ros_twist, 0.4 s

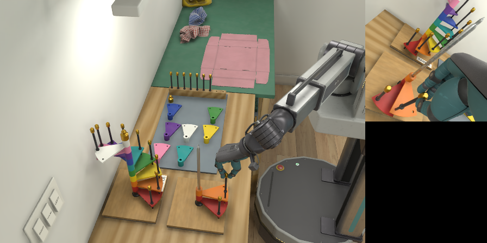R 401 598 1023, -2 0 -100, 100 -9 -2, 5, tips 15 38 122, 23 59 122, 6 58 123, -8 29 63, -17 31 56. Base. Camera 290 1380 1966, 23 -71 -67, -96 -27 -4

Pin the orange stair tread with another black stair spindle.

twist: {linear: {x: 0.001, y: -0.001, z: -0.012}, angular: {x: 0.00, y: 0.00, z: 0.00}}
gripper: {position: 0.000}
thumb: {thumb_x: 0.000, thumb_y: 0.000, thumb_z: 0.000}
index: {index_x: 0.000, index_y: 0.000, index_z: 0.000}
middle: {middle_x: 0.000, middle_y: 0.000, middle_z: 0.000}
ring: {ring_x: 0.000, ring_y: 0.000, ring_z: 0.000}
little: {little_x: 0.000, little_y: 0.000, little_z: 0.000}
cmd_vel: {linear: {x: 0.000, y: 0.000}, angular: {z: 0.000}}
